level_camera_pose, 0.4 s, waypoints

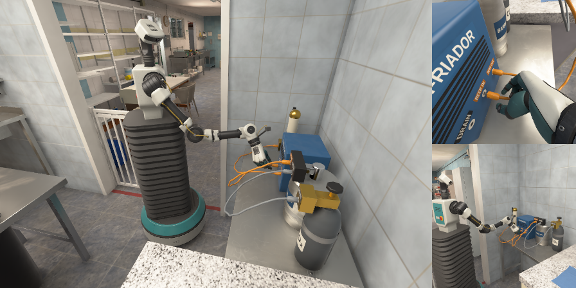R 296 626 877, 65 76 6, -22 26 -94, 12, tips 15 28 124, 15 66 126, 6 43 74, -10 41 66, -21 39 59. Base. Camera 711, 0 49 87, 100 1 0
R574657469565576506478526406012t500500500i500500500m500500500r500500500l500500500 B500500500

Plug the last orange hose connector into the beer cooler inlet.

R574657469565576506478526406002t500507500i501491500l500500499
